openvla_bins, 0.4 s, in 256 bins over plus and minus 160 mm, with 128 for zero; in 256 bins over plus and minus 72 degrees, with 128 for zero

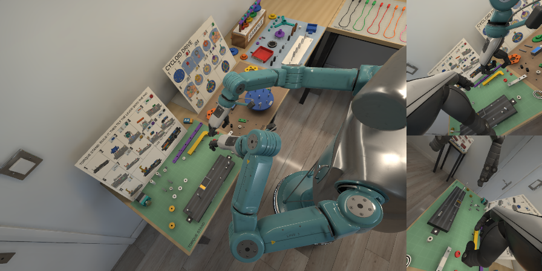R 69 -20 886, 13 47 87, -75 62 -22, 17, tips 17 24 106, 17 70 107, 6 44 74. L 95 61 744, 13 47 87, 87 36 -32, 96, tips 15 12 123, 21 -106 124, 4 -106 125. Base. Camera 916, -13 -47 -87

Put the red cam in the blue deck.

128 128 128 128 128 128 46 128 128 128 128 128 128 128 128 128 128 128 128 128 128 128 255 128 128 128 128 128 128 128 128 128 143 160 118
